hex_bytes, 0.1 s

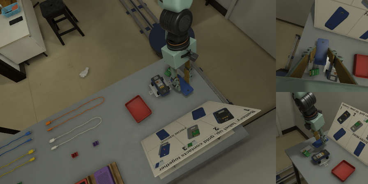R 140 722 358, 17 95 -25, -80 -1 -59, 55. Base. Camera 1569, -12 91 40, 99 13 0

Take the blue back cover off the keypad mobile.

89D7598748288157BEBE1800800800
